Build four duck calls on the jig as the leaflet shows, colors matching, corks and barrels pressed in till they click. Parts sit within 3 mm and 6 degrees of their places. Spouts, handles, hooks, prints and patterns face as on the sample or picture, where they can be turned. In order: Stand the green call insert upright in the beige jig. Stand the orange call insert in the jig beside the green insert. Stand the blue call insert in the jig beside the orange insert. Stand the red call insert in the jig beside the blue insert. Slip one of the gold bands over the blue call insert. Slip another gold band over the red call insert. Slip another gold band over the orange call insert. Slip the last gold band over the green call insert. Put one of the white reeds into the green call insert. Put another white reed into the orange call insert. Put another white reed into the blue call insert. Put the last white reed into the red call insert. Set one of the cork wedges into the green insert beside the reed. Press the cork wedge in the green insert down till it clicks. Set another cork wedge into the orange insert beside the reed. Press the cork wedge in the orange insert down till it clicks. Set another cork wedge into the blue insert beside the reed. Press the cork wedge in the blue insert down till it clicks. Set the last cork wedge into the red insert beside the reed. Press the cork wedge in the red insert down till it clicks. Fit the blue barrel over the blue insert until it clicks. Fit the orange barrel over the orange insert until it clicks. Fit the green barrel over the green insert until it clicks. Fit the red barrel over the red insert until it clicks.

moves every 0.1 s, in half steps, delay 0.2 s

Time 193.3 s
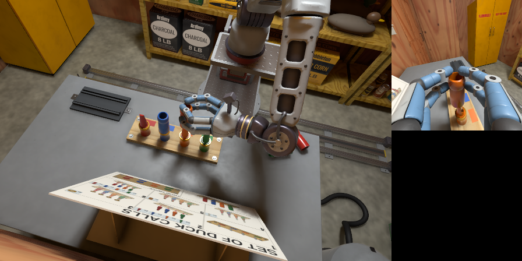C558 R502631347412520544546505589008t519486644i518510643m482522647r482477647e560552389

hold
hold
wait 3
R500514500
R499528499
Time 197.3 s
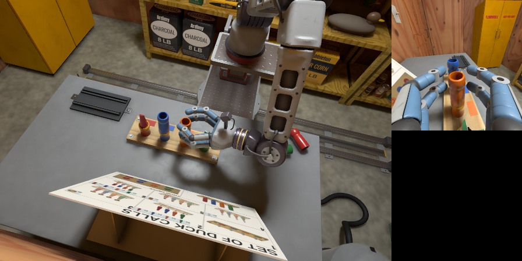C558 R502647347410518539540500592039t519472646i518527646m482528647r482472647e561561381

hold
R503486497500500497500
R513472494498498491500
R541470482494496476500
R568484471492492458500
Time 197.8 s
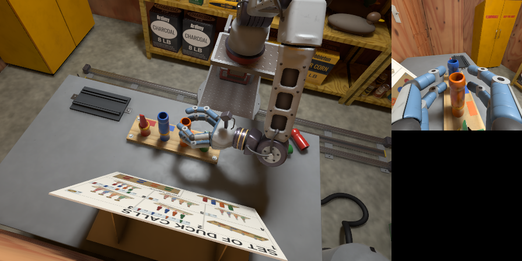C558 R503645346410519539540500592040t519472647i518528647m482528646r482472647e561560381

R593504463489488446500
R604522461487484437500
R613532464484482434500
R615536475483480432500
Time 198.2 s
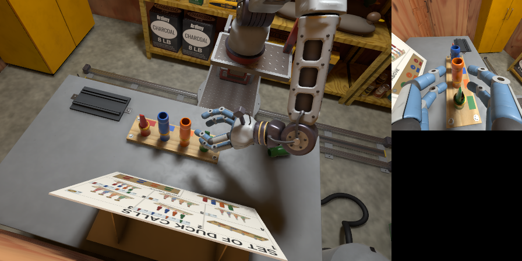C558 R519645340418549531532495594040t519472647i518528647m482528646r482472647e566551390

R617540492480478435500
R616538507478476436500
R615538518477476438500
R612540526475476442500
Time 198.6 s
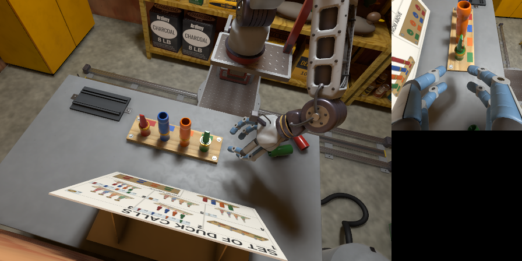C558 R544654335447584511515496599040t519472647i518528647m482528646r482472647e570542400

R605540530475478448500
R592540528478480455500
R562534522485486468500
R533526513491492481500
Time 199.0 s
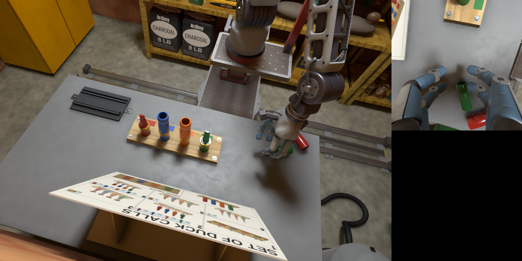C558 R568662339483598489499511599040t519472647i518528647m482528646r482472647e570534412

R514516506495496491500
hold
hold
hold
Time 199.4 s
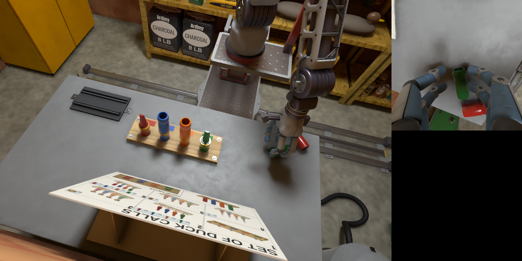C558 R575666341495598482495518598040t519472647i518528647m482528646r482472647e570532414

hold
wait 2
R499518501
R500538503500498500500
R500544500
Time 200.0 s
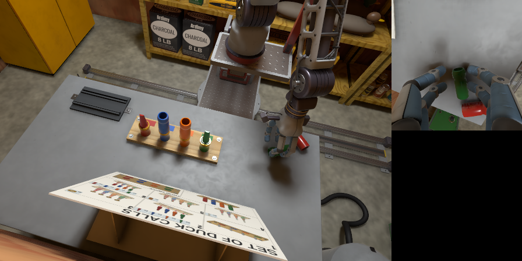C558 R575667341495598482495518598040t519472647i518528647m482528646r482472647e570532414

R500534500
R500520500
hold
hold
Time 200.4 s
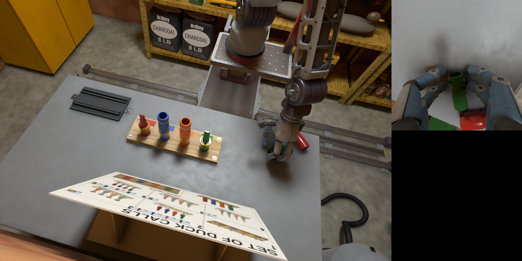C558 R575675342495598482494517598040t519472647i518528647m482528646r482472647e571536409

Rt500502500i500498500m500499500r500502500
Rt500505500i500495500m500495500r500505500
Ri500495500
Rt500505500i500495500m500495500r500505500
Rt500504500i500495500m500495500r500505500
Rt500501500i500499500m500499500r500501500
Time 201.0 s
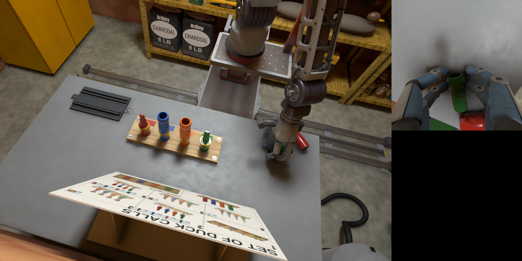C558 R575675342496598482494518598032t519476647i518525647m482525646r482475647e571536408

Rt500502499i500495498m500495498r500506498
Rt500505498i500491497m500490497r500511497
Rt500508497i500488496m500487496r500514495
Rm500487496
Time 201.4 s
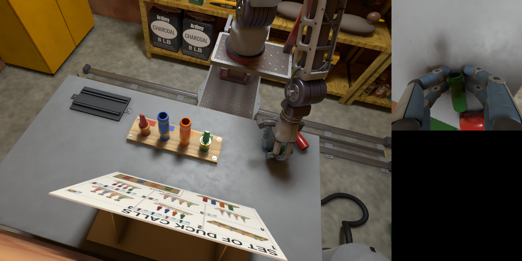C558 R575675342496598482494518598025t519480646i518521646m482523647r482477647e571536408

Ri500496498
Ri500499500r500512496
hold
hold
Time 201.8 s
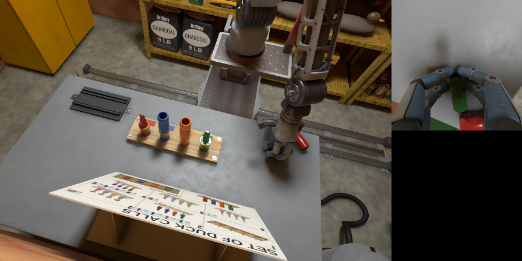C558 R575675342496598482494518598007t519487643i518510643m482523646r482478646e571536408

R497486500
R493470501500500506500t500493504i500510504m500496501r500503501
R479448503499502520500t500493504m500495501
R460434503499504535500t500495502
R440422502497506554500m500494499r500505499
